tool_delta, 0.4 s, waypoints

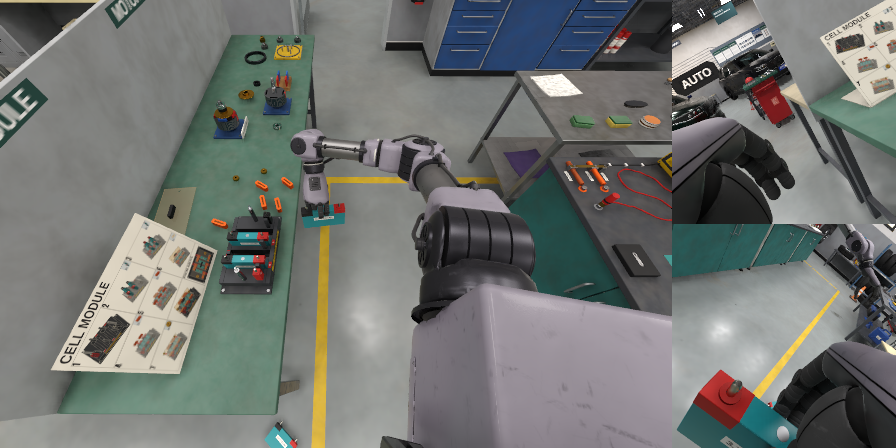R -44 707 486, 0 100 0, 14 0 -99, 22, tips 15 29 124, 22 66 126, 5 66 125, -12 43 56, -28 40 51. L -120 730 -325, -27 94 19, 95 29 -9, 42, tips 15 -18 124, 23 -75 125, 5 -75 125, -13 -76 122, -34 -76 109. Base. Camera 1715, 0 86 52, 100 0 0

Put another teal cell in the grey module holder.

R444487491501499552485t503523492i499487496m500489495r500499500l500500500 L501500500500500500501t500500500i500500500m500501500r500500500l500500500 B500500500
